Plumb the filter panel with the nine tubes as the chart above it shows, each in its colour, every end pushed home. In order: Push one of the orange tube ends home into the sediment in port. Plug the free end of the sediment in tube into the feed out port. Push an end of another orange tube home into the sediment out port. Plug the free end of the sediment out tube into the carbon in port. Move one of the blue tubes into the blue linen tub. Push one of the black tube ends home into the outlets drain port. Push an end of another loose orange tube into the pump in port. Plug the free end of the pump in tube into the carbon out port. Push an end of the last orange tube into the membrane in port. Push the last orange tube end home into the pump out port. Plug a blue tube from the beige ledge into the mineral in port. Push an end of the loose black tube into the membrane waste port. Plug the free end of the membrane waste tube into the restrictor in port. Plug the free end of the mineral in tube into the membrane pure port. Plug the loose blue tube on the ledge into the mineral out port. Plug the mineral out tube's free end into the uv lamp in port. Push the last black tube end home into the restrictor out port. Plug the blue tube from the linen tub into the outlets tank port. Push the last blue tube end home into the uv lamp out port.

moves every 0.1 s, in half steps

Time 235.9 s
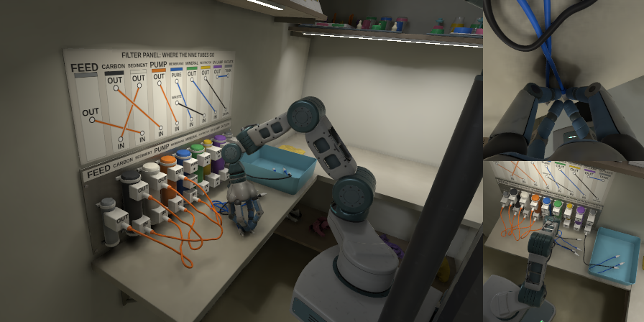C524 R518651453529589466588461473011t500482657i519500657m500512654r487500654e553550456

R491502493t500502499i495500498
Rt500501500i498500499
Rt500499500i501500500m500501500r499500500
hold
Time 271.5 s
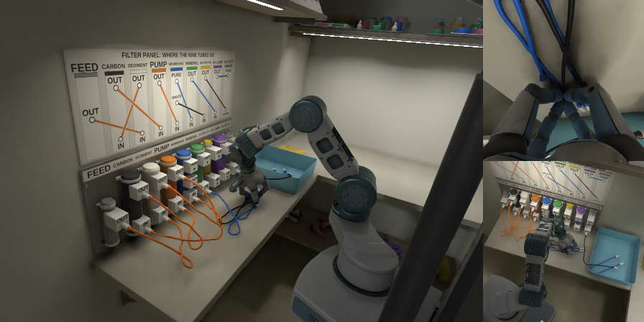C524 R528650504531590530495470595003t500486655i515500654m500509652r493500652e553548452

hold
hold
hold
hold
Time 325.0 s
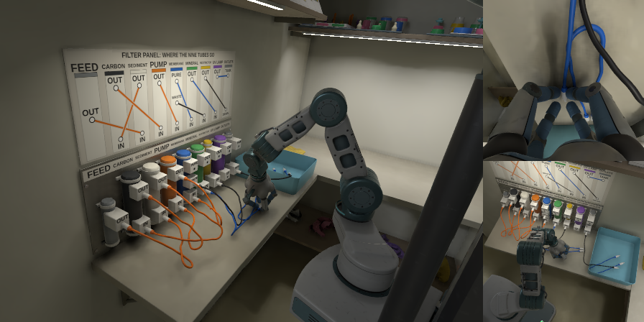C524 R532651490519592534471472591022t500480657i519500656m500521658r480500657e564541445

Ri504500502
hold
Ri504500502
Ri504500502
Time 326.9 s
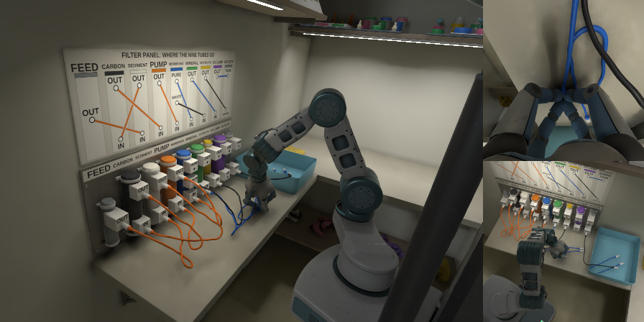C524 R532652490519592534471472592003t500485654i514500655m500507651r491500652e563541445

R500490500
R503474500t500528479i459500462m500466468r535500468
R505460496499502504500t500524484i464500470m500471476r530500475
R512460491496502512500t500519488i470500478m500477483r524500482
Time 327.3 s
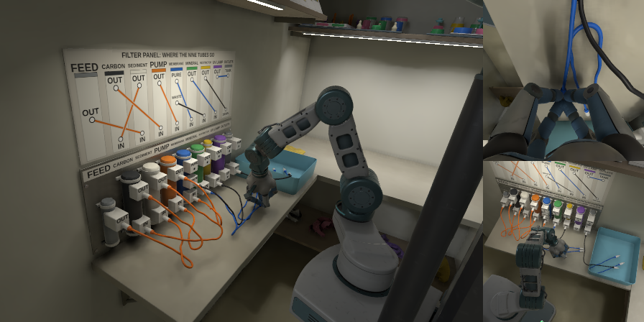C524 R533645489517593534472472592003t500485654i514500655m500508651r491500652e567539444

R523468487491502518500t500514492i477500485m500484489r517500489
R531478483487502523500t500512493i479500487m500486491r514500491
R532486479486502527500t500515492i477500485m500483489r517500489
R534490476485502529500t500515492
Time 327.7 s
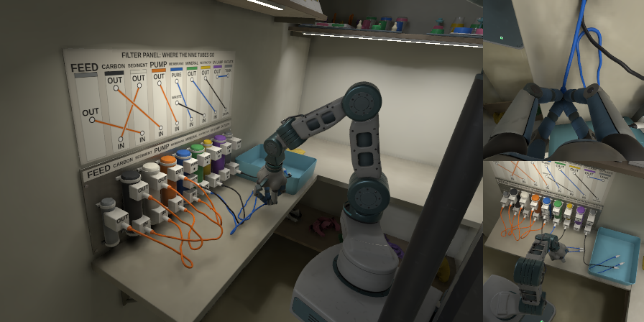C524 R539641485501597526478475594005t500485655i514500655m500508652r491500653e585534441

R534492476485502529500t500518489i472500480m500478484r522500484
R533490477485502529500t500522486i467500475m500474479r527500479
R526484477486498527500t500525483i463500469m500470474r531500474
R506466476493486522500t500528480i460500464m500466469r534500469
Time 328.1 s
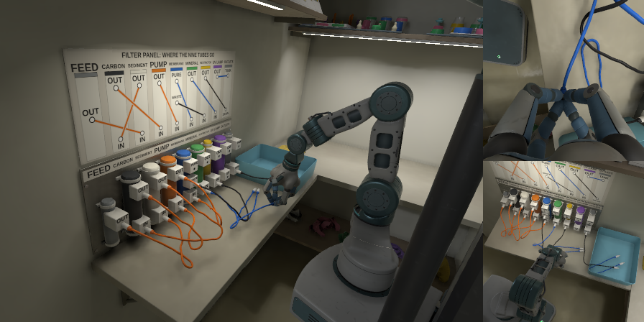C524 R544638480481597516482480596004t500485655i514500655m500508652r491500652e602532437

R481446475499472517500t500531477i456500459m500463465r537500464
R457426474506458512500t500529479i458500462m500466468r535500467
R442412473513448510500t500525484i464500470m500471476r530500475
R435406472519444508500t500526482i461500467m500469473r532500472
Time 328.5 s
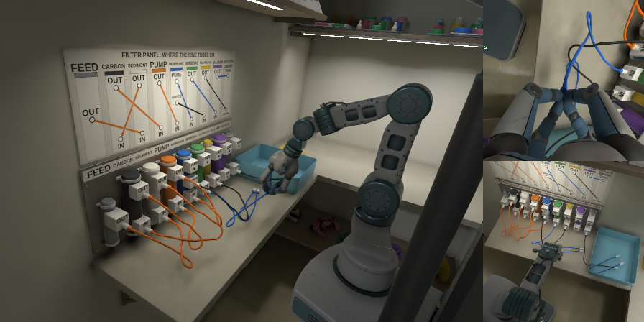C524 R534622474467593514455471584004t500485655i514500655m500507652r491500652e611531431

R431406472521444506500t500529479i458500462m500465468r536500467
R427414474524444506500t500531477i456500459m500464465r537500464
R422428477526442502500
R408454482528438496500
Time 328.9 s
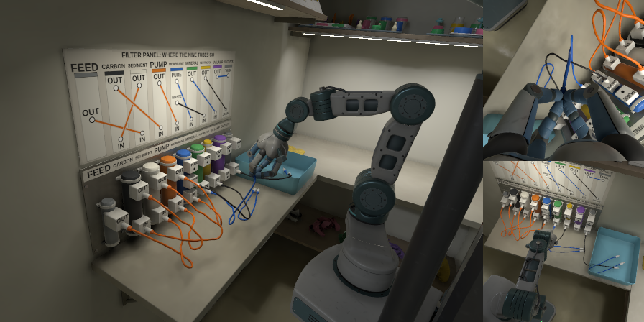C524 R518605469459590515426457551003t500485655i514500655m500507651r491500652e611531430

R393478485533434490500
R382498489537430485500
R381506491538430484500
R385510492536434483500
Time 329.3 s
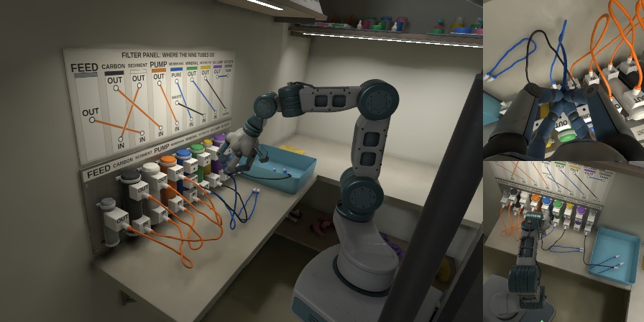C524 R494604466461590518408461497003t500485655i514500655m500507651r491500652e591531436

R394510496532442485500
R416508503523460490500
R441504510512478494500
R467500513506490499500
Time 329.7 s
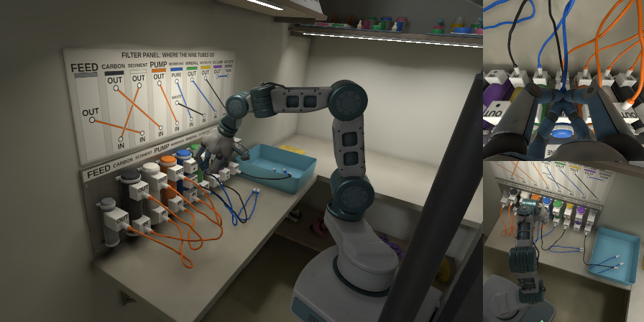C524 R478605467463591520410470468003t500485655i514500655m500507651r491500652e572534438

R481500511
R491500508
R495502504
hold
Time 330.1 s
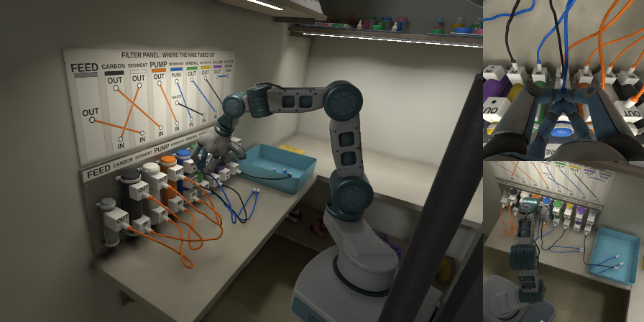C524 R476605468462590520411470467003t500485655i514500655m500507651r491500652e569534438

hold
hold
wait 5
R499498502498500496500
R495498504496500492500
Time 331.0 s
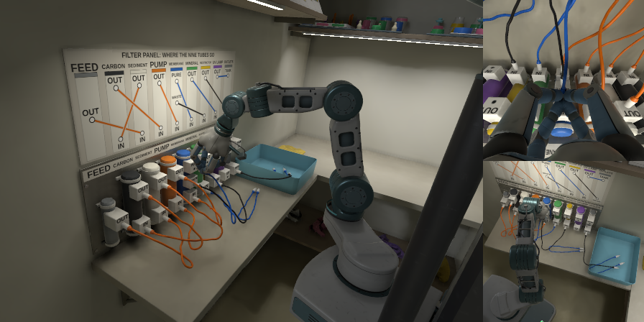C524 R476605469463591520410470467003t500485655i514500655m500507651r491500652e569534439

R491498505496500492500
R489498507496500492500
R489498507496500495500
R488498506e484510508
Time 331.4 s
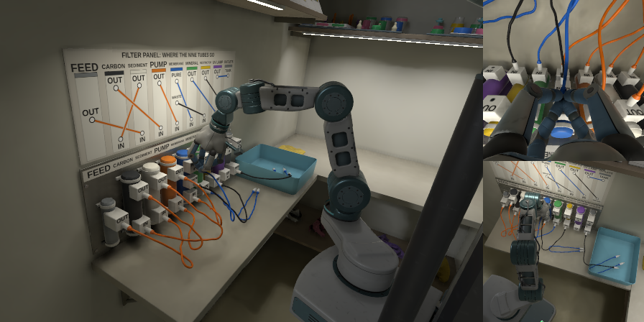C524 R474605470468593517409474468003t500485655i514500655m500507651r491500652e564536440

R491500505e489510507
R491498508
hold
R491498505
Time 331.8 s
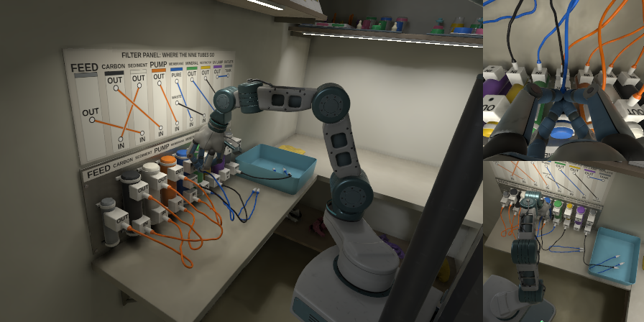C524 R473605470469593517409475468003t500485655i514500655m500507651r491500652e563537440

hold
hold
hold
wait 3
R494500505
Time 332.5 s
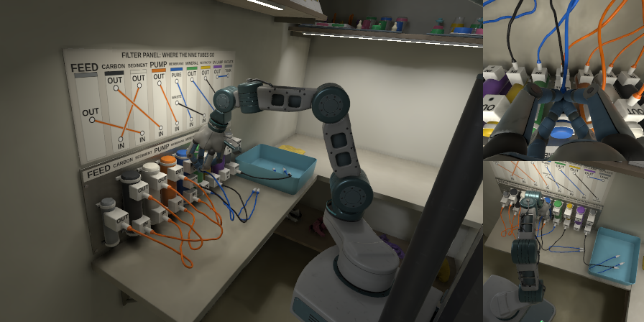C524 R473605470469593517409475468003t500485655i514500655m500507651r491500652e562537440

R496500505
hold
R496500502
R496500499
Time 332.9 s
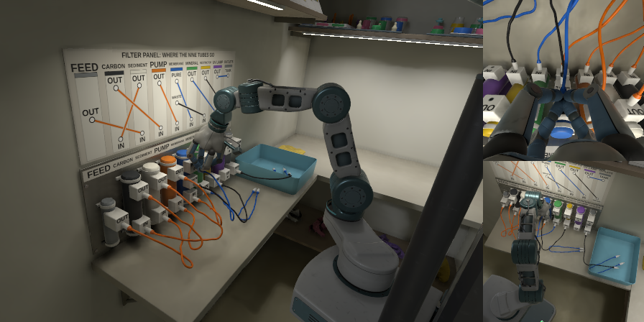C524 R473605470468593517409475468003t500485655i514500655m500507651r491500652e563537440

hold
R498496499500500500500
R500494500
hold
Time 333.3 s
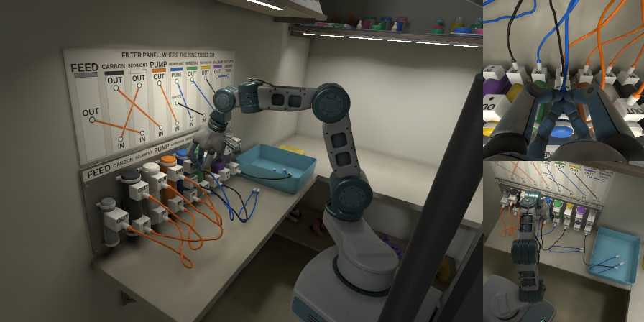C524 R473604470468593517409475468003t500485655i514500655m500507651r491500652e563537440

R504500501
hold
R500500503
R496500502
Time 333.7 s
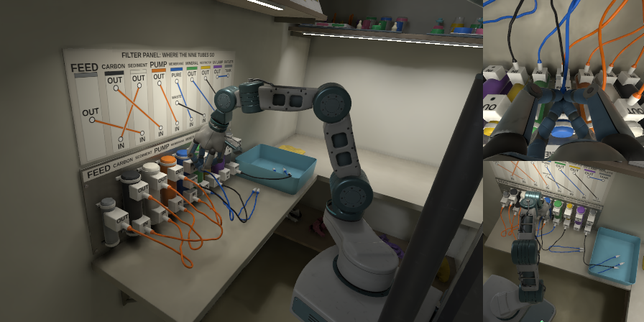C524 R473604470468593517409475468003t500485655i514500655m500507651r491500652e563536440

R495500504
R495500504
R493500502
hold
R498500503
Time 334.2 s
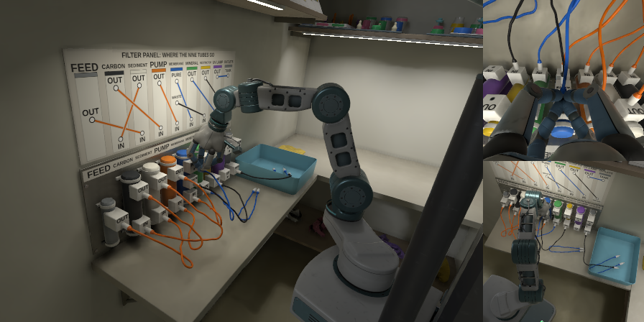C524 R473605470469593517409475468003t500485655i514500655m500507651r491500652e563537440

R499502502
hold
R500504500
R500506500
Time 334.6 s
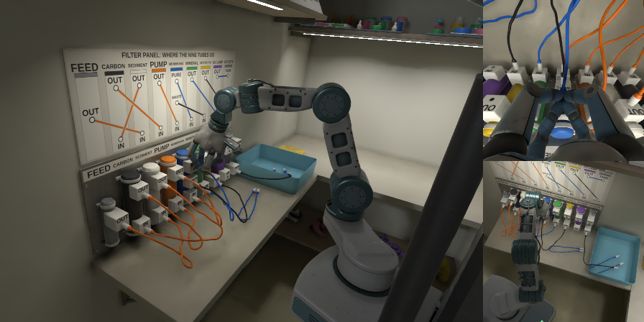C524 R473605470468593517409475468003t500485655i514500655m500507651r491500652e563537440

R498504499
R497500500
R496498502
R496498502
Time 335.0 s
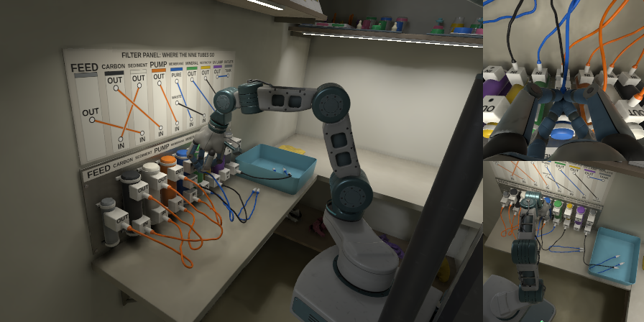C524 R473605470469593517409475468003t500485655i514500655m500507651r491500652e563537440

hold
R496498502
R497498500
R497498498
hold
R500498497
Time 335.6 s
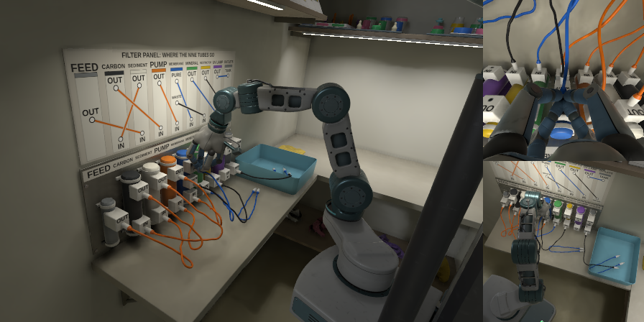C524 R473605470468593517409475468003t500485655i513500655m500507651r491500652e563537440

R500498497
R497498500
R496500502
R495500504
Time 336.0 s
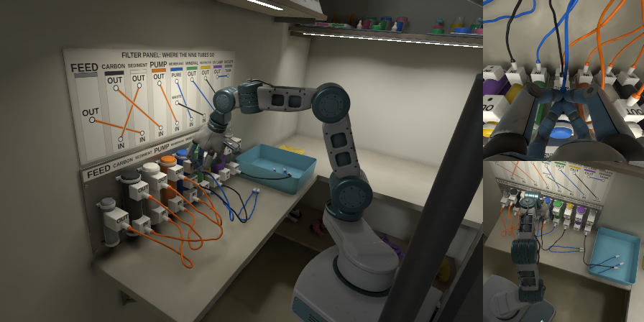C524 R473605469469593517409475468003t500485655i513500655m500507651r491500652e563537440

hold
R496502505
R499500502
R499498502
hold
R502496501
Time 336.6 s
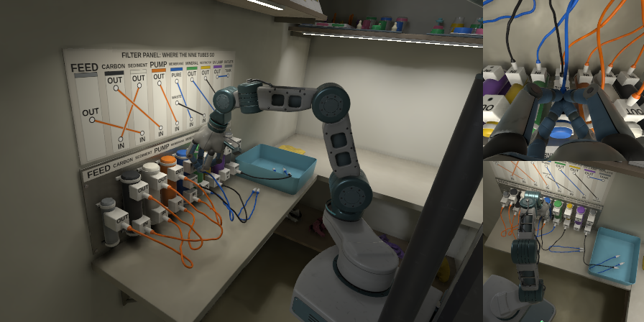C524 R473605469468593517409475468003t500485655i514500655m500507651r491500652e563537440

hold
R499498502
R496500502
hold
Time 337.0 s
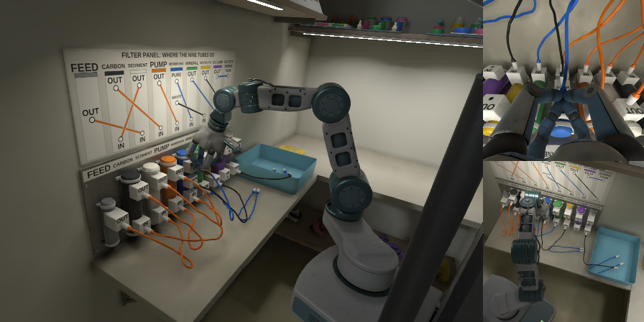C524 R473604470468593517409475468003t500485655i513500655m500507651r491500652e563537440

R495500504
hold
R496500502
R499498502
R499498504
R502500504
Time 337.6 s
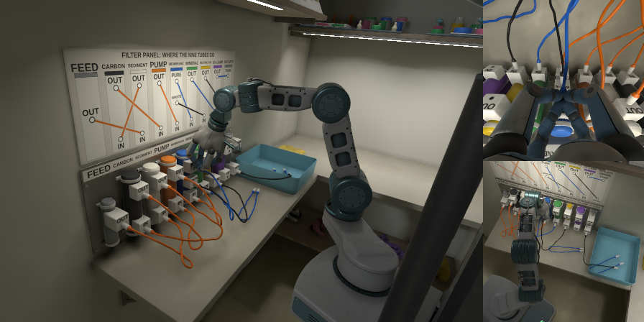C524 R473604470468593517409475468003t500485655i514500655m500507651r491500652e563536440

R502500504
hold
R499498504
R498500503
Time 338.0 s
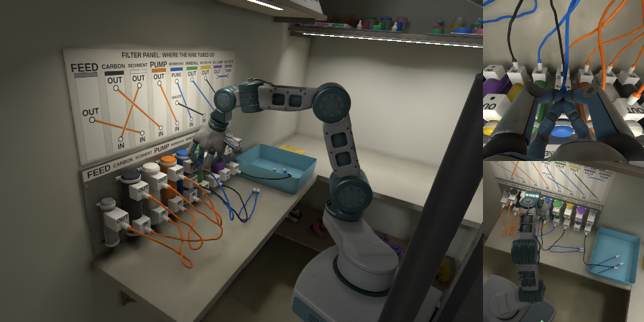C524 R473604470468593517409475468003t500485655i514500655m500507651r491500652e563536440

hold
R496500502
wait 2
R499502502
hold
R502504501
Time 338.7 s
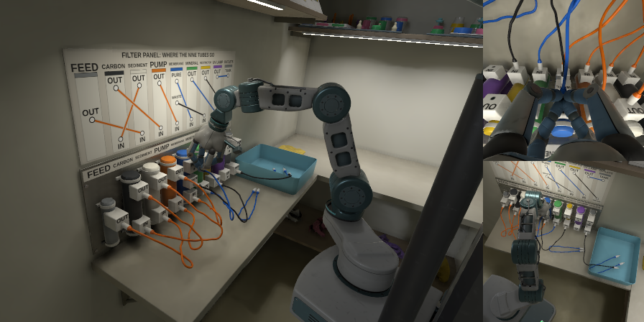C524 R473604470468593517409475468003t500485655i514500655m500507651r491500652e563536440

R503504502
R500502503
R496500502
R494500501
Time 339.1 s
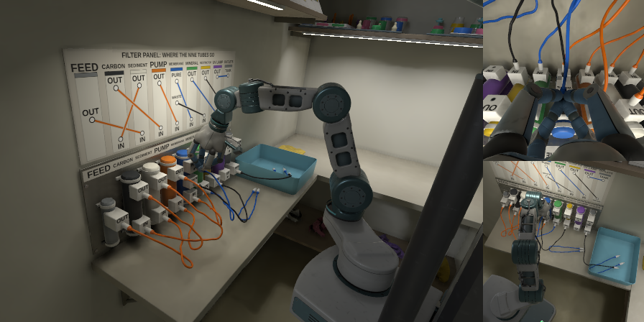C524 R474605471468593517409475468003t500485655i513500655m500507651r491500652e563536441

R493500502
R493498502
R494498501
R497502500
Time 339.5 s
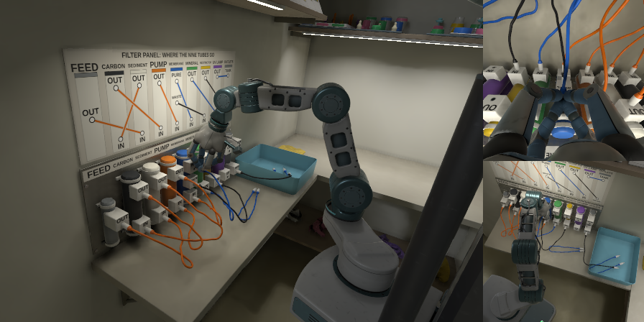C524 R474605471469594517409475468003t500485655i513500655m500507651r491500652e563537441

R496502499
R497502498
R500504497
R498502499
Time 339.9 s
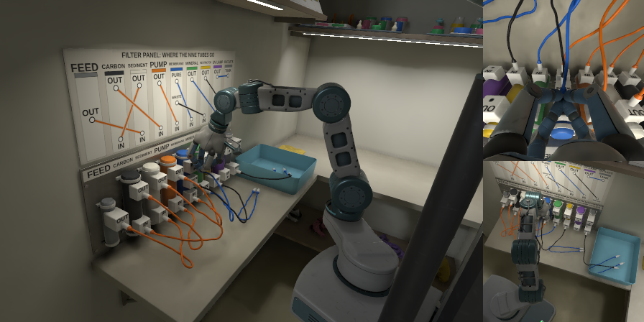C524 R473605470468593517409475468003t500485655i513500655m500507651r491500652e563536440

R501502498
hold
R498502499
R496500502
R496500502
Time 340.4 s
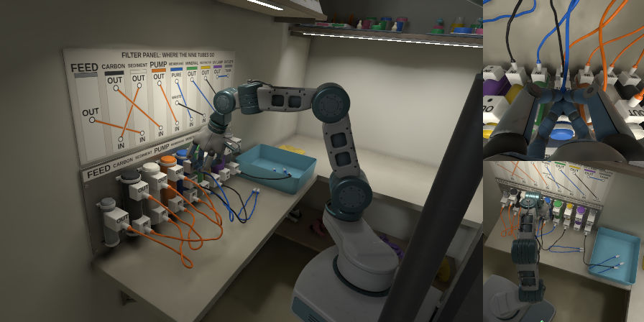C524 R473606470468593517409475468003t500485655i513500655m500507651r491500652e563537440

R496500502
R495500504
R495500504
R495500504500500503500
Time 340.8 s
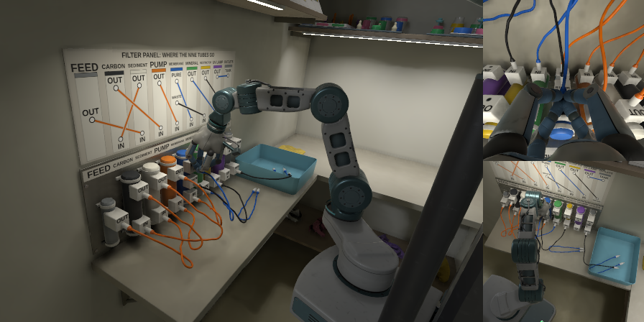C524 R472606470468593517409475468003t500485655i513500655m500507651r491500652e562537440

R495500504502500504500
R494498505504500505500
hold
R494498505502500504500
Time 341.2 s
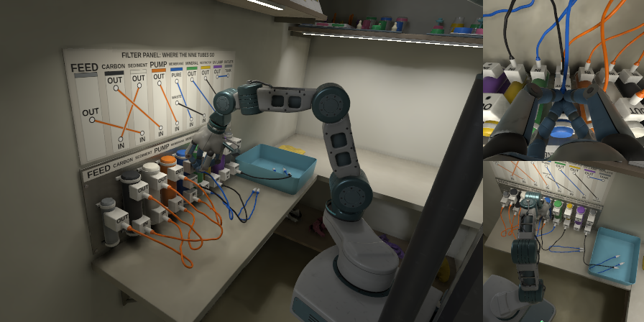C524 R472606471466592518409473467003t500485655i514500655m500507651r491500652e563537440

R496500505502500504500
R495500504
R494500505504500505500
R494500505504500505500
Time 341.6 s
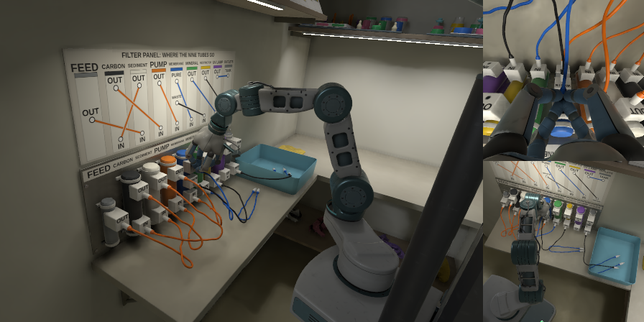C524 R472606471464591520410471467003t500485655i514500655m500507651r491500652e564536440

R491498505504500505500
R491498505504502505500
R491498505504502505500
R491498505504502505500
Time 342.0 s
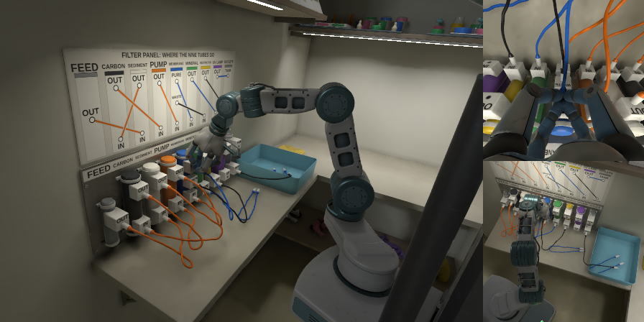C524 R471606471462590521410470467003t500485655i514500655m500507651r491500652e565536440

hold
R499500502498500499500
R499502502
hold
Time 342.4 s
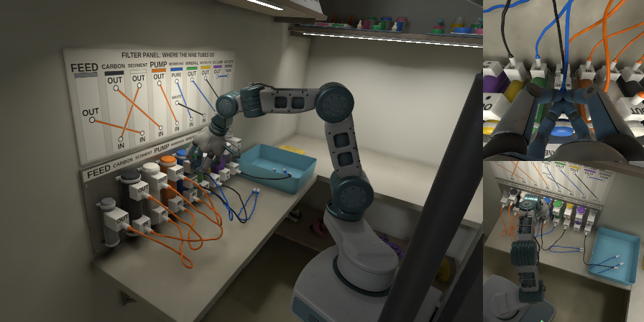C524 R472606471463590521410470468003t500485655i514500655m500507651r491500652e565536440

R499500502502500501500
hold
hold
hold
R499500502507500513500
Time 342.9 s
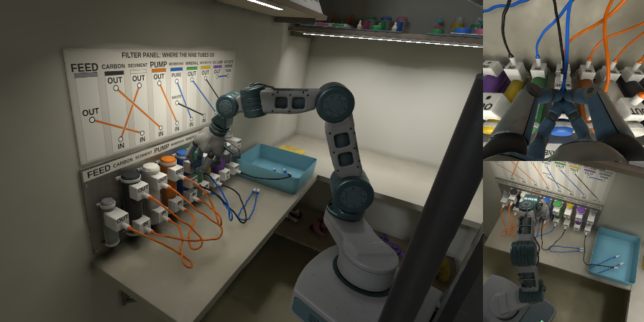C524 R472606471462590521410470467003t500485655i514500655m500507651r491500652e565536439

R500500500515500527500
R499500502518500532500
R498500503518500532500
R495500504518500532500
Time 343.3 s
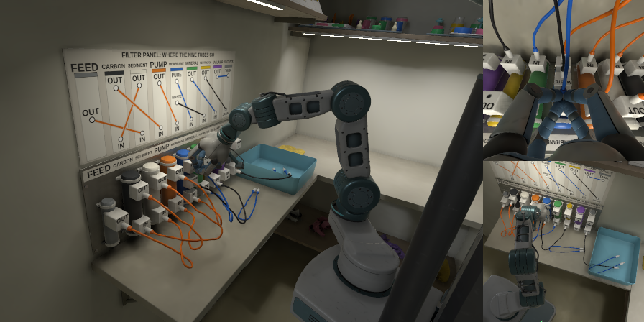C524 R472606470446578531417457463003t500485655i514500655m500507651r491500652e574534437

R494500505520500533500
R492500507520500533500
R491500508520502533500
R491500508519502535500
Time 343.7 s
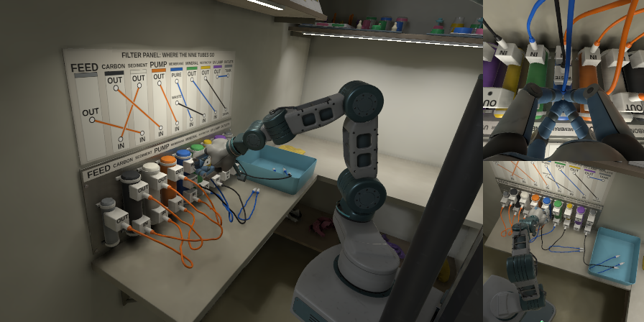C524 R473606470431560540428446457004t500484655i514500655m500507651r491500652e579533435

R488500509520500533500
R482498514
R474496518504500508500
R470496519500500500500
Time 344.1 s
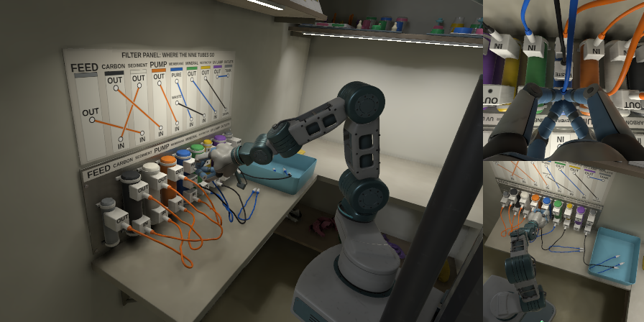C524 R473606470424549543435441453004t500484655i514500655m500507651r491500652e579534434

R468496521498500496500
R470496519496502495500
R475498516495502494500
hold
